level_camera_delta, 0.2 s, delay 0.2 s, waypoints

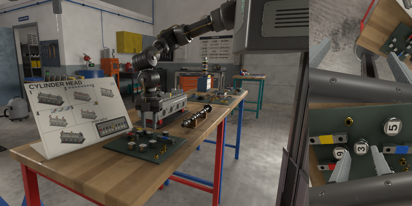R -25 288 855, 0 100 0, 93 0 -36, 40. L -260 -126 485, 0 100 0, 28 0 96, 110. Base. Camera 343, 0 21 98, 100 0 0

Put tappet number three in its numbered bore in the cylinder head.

R501518499500500500500 L500500500 B500500500
